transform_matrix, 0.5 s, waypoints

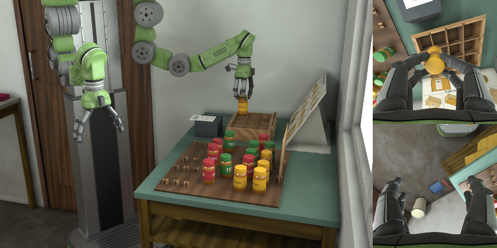R 462 -260 1021, 0 0 -100, 0 100 0, 126, tips 18 -74 147, 18 74 147, -18 74 147, -18 -74 147. L 382 491 990, 0 0 -100, -36 93 0, 19, tips 19 17 145, 18 -17 145, -18 -17 145, -18 18 145. Base. Camera 1670 -799 1502, -75 57 -33, 60 80 -2
right matrix: -1.000 0.000 -0.001 0.462 0.000 1.000 0.000 -0.260 0.001 0.000 -1.000 1.021; gripper: 0.126; thumb: 0.018 -0.074 0.147; index: 0.018 0.074 0.147; middle: -0.018 0.074 0.147; ring: -0.018 -0.074 0.147
left matrix: -0.932 -0.363 0.000 0.382 -0.363 0.932 -0.003 0.491 0.001 -0.003 -1.000 0.990; gripper: 0.019; thumb: 0.019 0.017 0.145; index: 0.018 -0.017 0.145; middle: -0.018 -0.017 0.145; ring: -0.018 0.018 0.145
base: 0.000 0.000 0.000

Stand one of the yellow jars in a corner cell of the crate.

right matrix: -1.000 0.000 0.000 0.462 0.000 1.000 0.000 -0.259 0.000 0.000 -1.000 1.021
left matrix: -0.803 -0.596 -0.001 0.280 -0.596 0.803 0.000 0.588 0.001 0.000 -1.000 0.959; gripper: 0.004; thumb: 0.018 0.009 0.142; index: 0.018 -0.002 0.140; middle: -0.018 -0.003 0.140; ring: -0.018 0.003 0.139
